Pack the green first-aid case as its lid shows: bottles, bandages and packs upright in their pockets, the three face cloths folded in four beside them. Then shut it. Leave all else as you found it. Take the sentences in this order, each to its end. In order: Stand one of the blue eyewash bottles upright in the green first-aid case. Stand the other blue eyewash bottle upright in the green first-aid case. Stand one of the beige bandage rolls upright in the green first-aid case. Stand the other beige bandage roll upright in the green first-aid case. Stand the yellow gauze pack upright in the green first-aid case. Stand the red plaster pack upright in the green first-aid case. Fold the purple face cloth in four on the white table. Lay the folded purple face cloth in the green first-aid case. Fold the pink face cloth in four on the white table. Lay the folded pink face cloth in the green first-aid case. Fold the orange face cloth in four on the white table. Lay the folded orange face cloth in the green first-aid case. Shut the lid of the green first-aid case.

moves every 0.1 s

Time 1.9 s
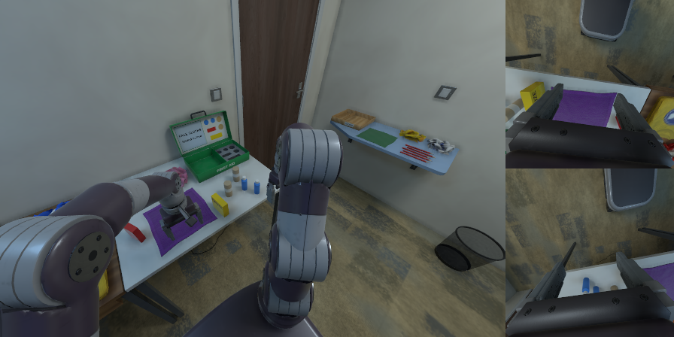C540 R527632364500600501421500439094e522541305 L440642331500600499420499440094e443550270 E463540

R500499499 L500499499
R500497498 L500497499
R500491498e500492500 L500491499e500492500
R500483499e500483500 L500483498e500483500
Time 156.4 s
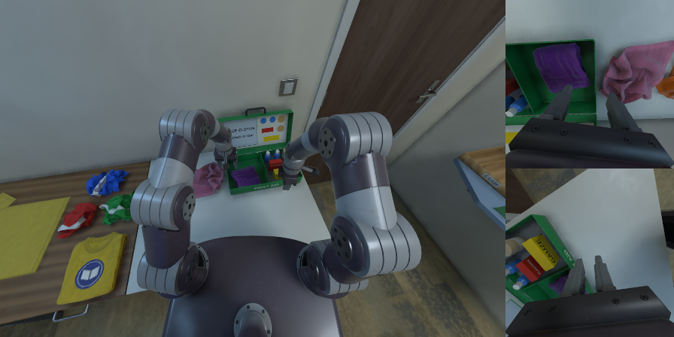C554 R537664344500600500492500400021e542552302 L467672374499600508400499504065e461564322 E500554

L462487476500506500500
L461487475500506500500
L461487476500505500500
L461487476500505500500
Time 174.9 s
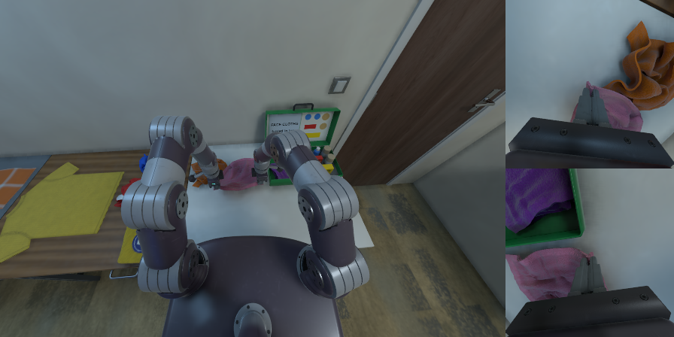C554 R510694367499600503513503401004e525583325 L454690356500600502478498598005e454570324 E500554

R503476500501494500500 L500492497501502501500
R504476500501495500500 L501490496501502500500
R504474497502495500500 L502482492502500500500
R505471494502495500500 L503475487503497501500
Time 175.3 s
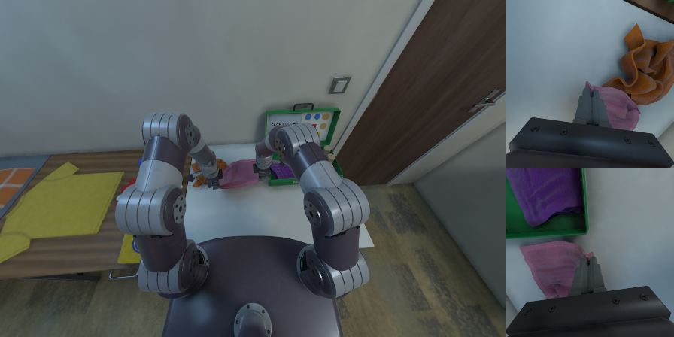C555 R512683367499600505521505402004e527574321 L455684353499600505479495598005e455565320 E500554

R505470493503496500500 L504471484503496501500
R505471494503496501500 L504471484502496501500
R505471494502496501500 L504471485502496500500
R505472494502496500500 L504472485502496500500
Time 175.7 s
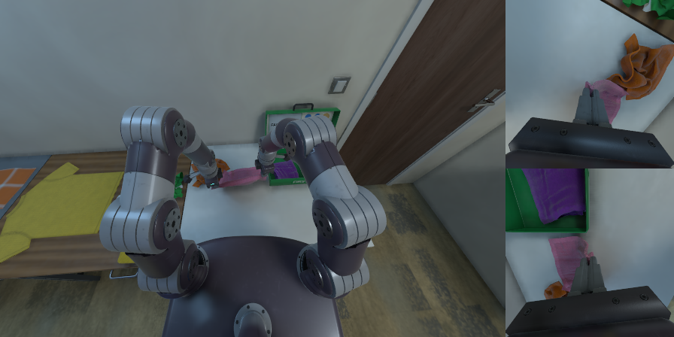C554 R514670365497600509526510404004e530564315 L456671347498600509473491596005e456554309 E500554

R505471494503496500500 L504472485503496501500
R505471494503496501500 L504471484503495501500
R504472493502495501500 L505471483502495501500
R503472493502495501500 L506472482501495501500
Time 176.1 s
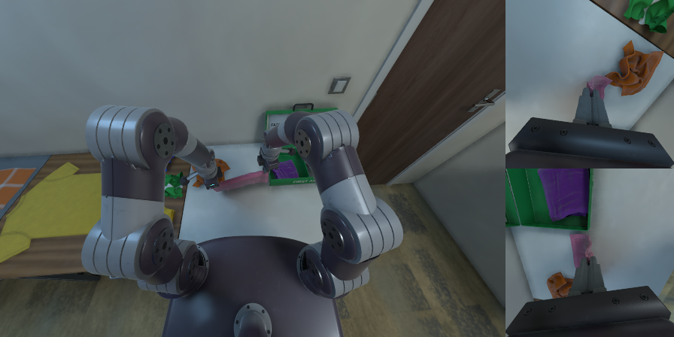C554 R515658362495599513533514407004e533555307 L458659340496599513467486593005e457545296 E500554

R503473492501495500500 L506473481501495500500
R503473491501495500500 L506474480501495500500
R503474490501494500500 L506474479500494501500
R503474491501494500500e503493490 L506474479500494501500e498485470
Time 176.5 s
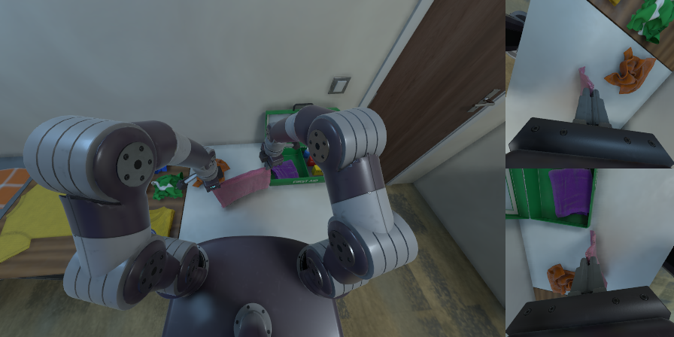C554 R517646358494599515540516410004e536548299 L461648332494599515459484590005e457538281 E500554

R502474491500494500500e506489482 L507474478500494500500
R502474490501494501500 L507474479500494500500
R502474490501494501500 L507474479500494500500
R502475491501495500500 L506476479500495501500
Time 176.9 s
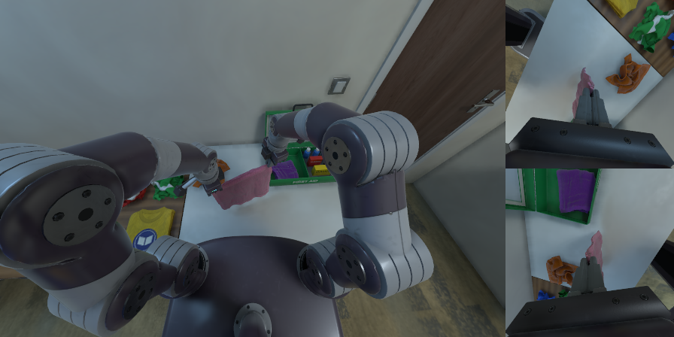C554 R517636354491598515548518414004e539544291 L464637324492598516452482586005e454535266 E500554

R502484494 L504485487499497501500
R501494498500499500500 L501495496499498500500
hold
hold
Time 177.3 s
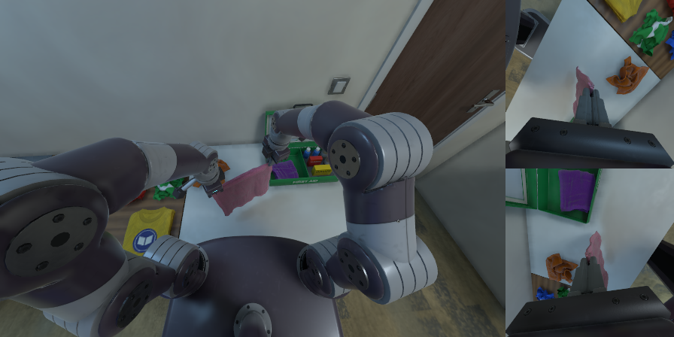C554 R517633353491598515549518415004e540542287 L465635322491598515450483585005e453534261 E500554

hold
R500500500 L500499498
hold
hold
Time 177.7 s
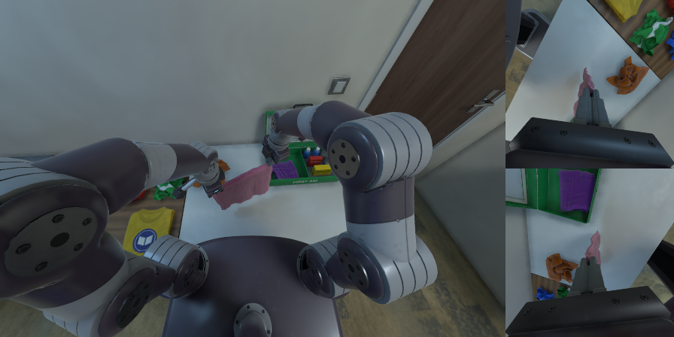C554 R517633353491598515549518415004e540542288 L465635321491598515450483585005e453534262 E500554

hold
hold
hold
hold
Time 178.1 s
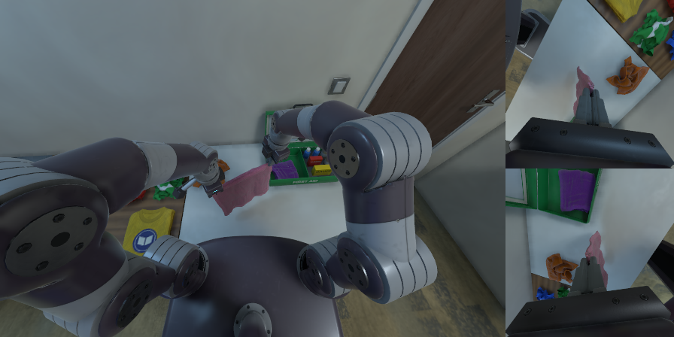C554 R517633353491598515549518415004e540542288 L465635321491599515450483585005e453534261 E500554

hold
hold
hold
hold
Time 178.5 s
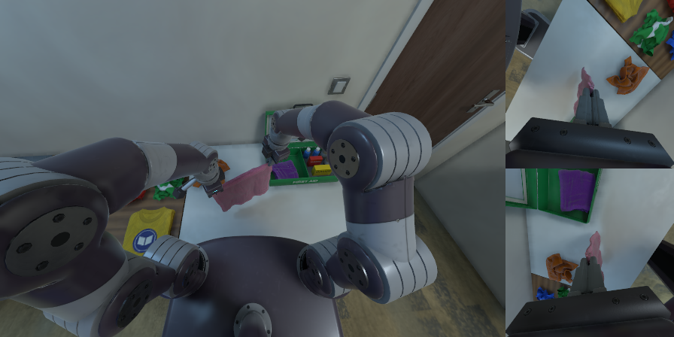C554 R517633353491598515549518415004e540542288 L465635321491599515450483585005e453534262 E500554

hold
hold
hold
hold
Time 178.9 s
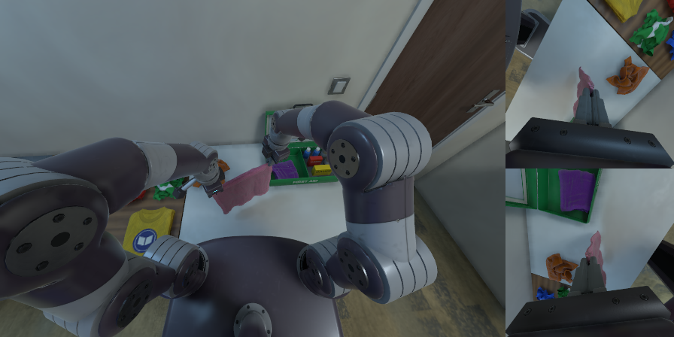C554 R517633353491598515549518415004e540542288 L465635321491599515450483585005e453534262 E500554

hold
hold
hold
hold
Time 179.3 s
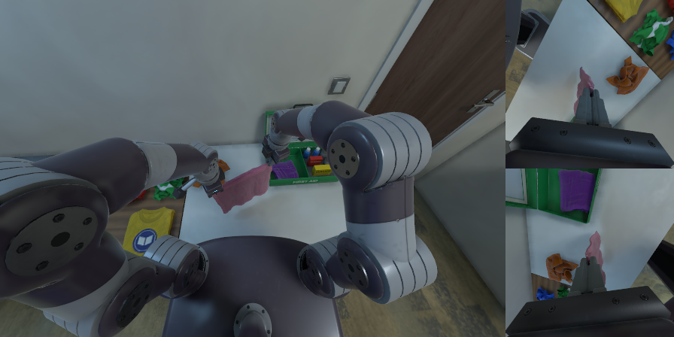C554 R517633353491598515549518415004e540542288 L465635321491599515450483585005e453534262 E500554

hold
hold
hold
hold
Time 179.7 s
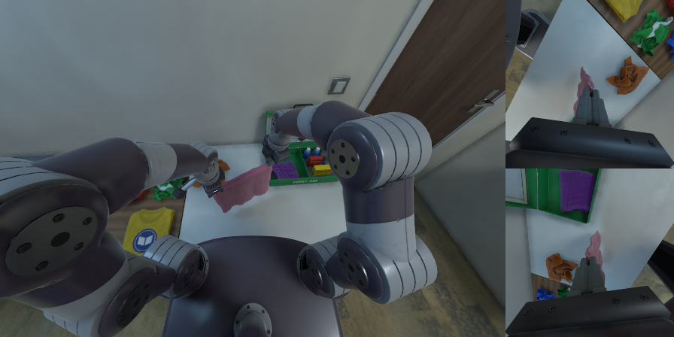C554 R517633353491598515549518415004e540542288 L465635321491599515450483585005e453534262 E500554

hold
hold
hold
hold
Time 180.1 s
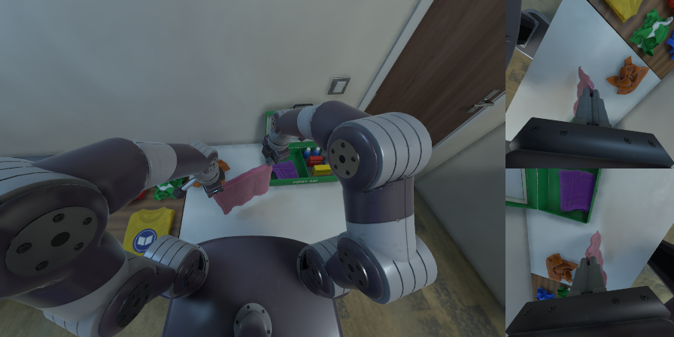C554 R517633353491598515549518415004e540542288 L465635321491599515450483585005e453534262 E500554

hold
hold
hold
hold
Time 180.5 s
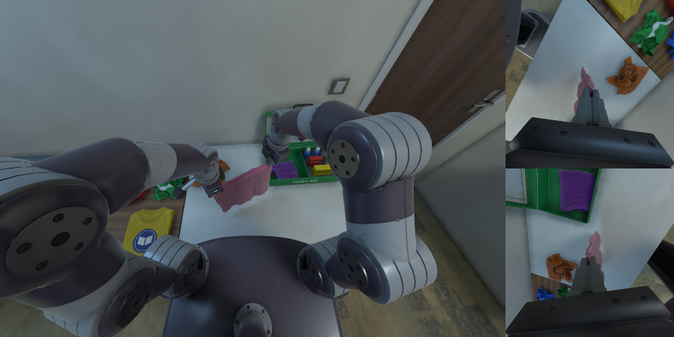C554 R517633353491598515549518415004e540542288 L465635321491599515450483585005e453534262 E500554

hold
hold
hold
hold
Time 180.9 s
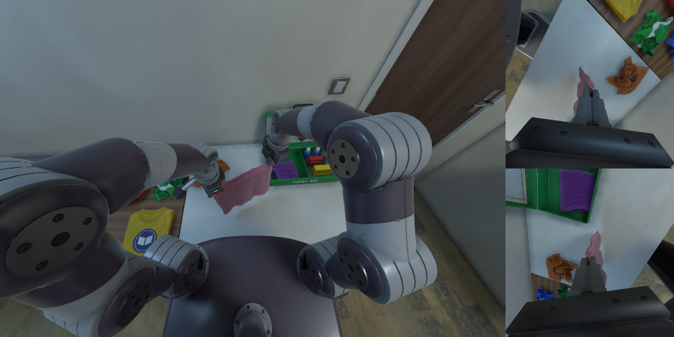C554 R517633353491598515549518415004e540542288 L465635321491599515450483585005e453534262 E500554

hold
hold
hold
B492501495
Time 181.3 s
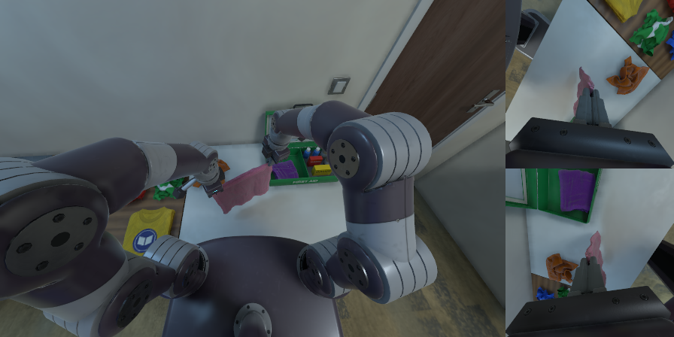C554 R517633353491598515549518415004e540542288 L465635321491599515450483585005e453534261 E500554

B478503485
B463505474
B453507467
B448508464
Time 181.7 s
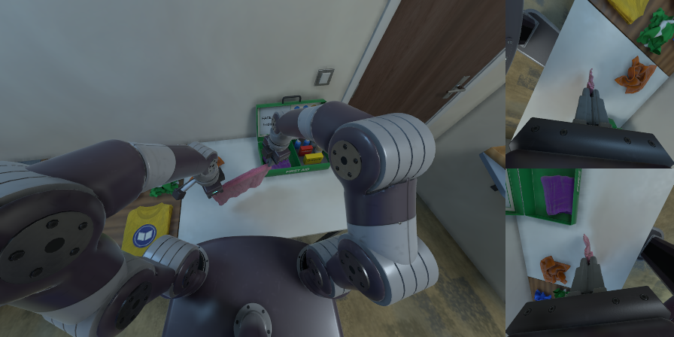C554 R517633353491598515549518415004e539542290 L465634321491598515450483585005e452534262 E500554

B450508465
B458507471
B471505480
B487502491
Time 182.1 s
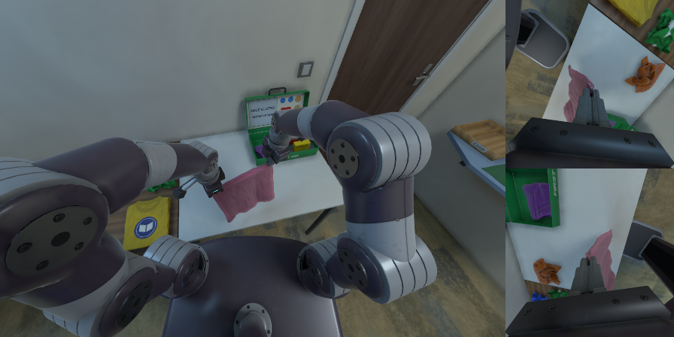C554 R517633354491598516549518415004e540542291 L465634322492598516450482585005e453534264 E500554

hold
hold
hold
hold
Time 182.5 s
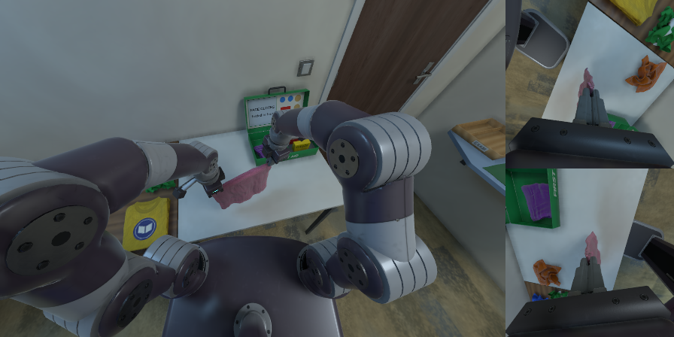C555 R517634353491598515549517415004e539542287 L465635321491599515450483585005e453534261 E500554

hold
hold
hold
hold
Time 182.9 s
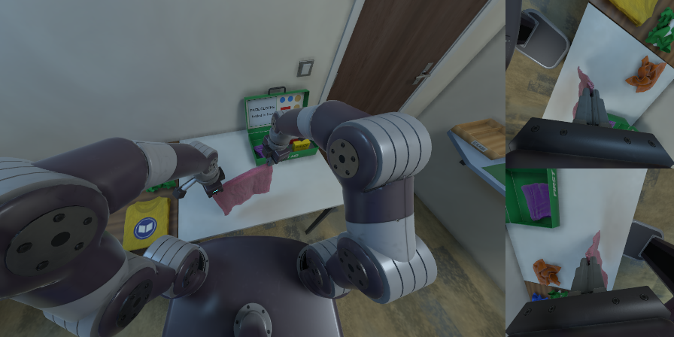C554 R517633354491598515549518415004e540542288 L465635322491599515450483585005e453534262 E500554

hold
R500499499
L500499499
hold
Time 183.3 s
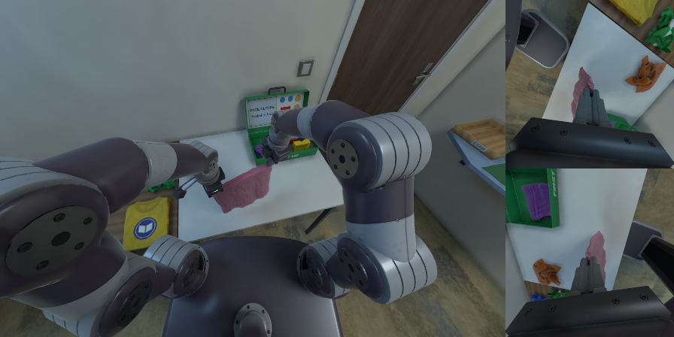C554 R517633353491598515549518415004e540542288 L465635322491599515450483585005e453534262 E500554

hold
hold
hold
hold
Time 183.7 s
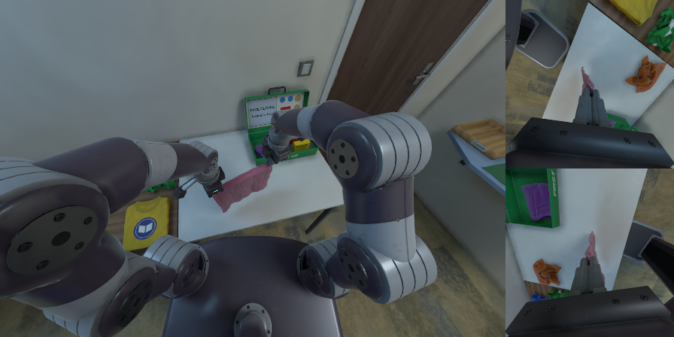C554 R517633353491598515549518415004e540542288 L465635322491599515450483585005e453534262 E500554

hold
hold
hold
R500510501 L500510500
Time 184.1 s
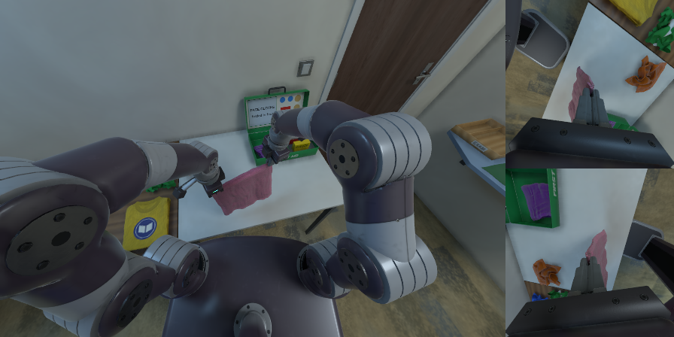C554 R517634354491598515549518415004e540542288 L465635322491598515450483585005e453534262 E500554

R499520503 L499521502500501500500e507500519
R498522505e497504508 L498523505e508499525
R498521506e496511513 L497521506e508501524
R497519507e496511514 L497519506501500501500e506504522
